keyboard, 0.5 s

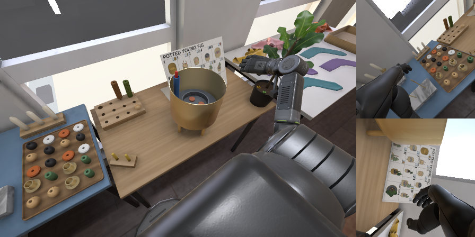R 360 438 634, 25 61 75, -95 0 32, 40, tips 15 19 124, 21 74 125, 4 74 125, -12 75 121, -28 77 110. L -543 340 -13, 0 100 0, 36 0 -93, 96, tips 14 31 112, 21 -124 112, 4 -125 113, -13 -125 110, -29 -121 89. Base. Head -36 52. Camera 680, 1 80 60, 100 -1 0

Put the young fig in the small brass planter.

R> d112 f46 s2 i19 e23 l12
